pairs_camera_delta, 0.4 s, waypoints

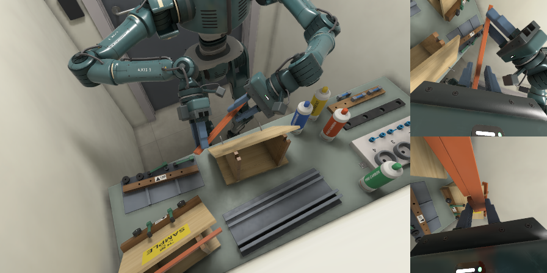R -10 22 619, 20 98 8, 41 -1 -91, 29. L 88 -68 641, -70 42 57, -65 -70 -29, 28. Base. Camera 842, -10 -51 -86

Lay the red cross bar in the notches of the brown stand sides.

R: position x=+0 y=+0 z=+0 rotation rx=+0.0 ry=+0.0 rz=-0.1 grip=-29 | L: position x=-16 y=+9 z=+12 rotation rx=-0.1 ry=+0.0 rz=+0.0 | base forward=+0 left=+0 turn_left=+0.0
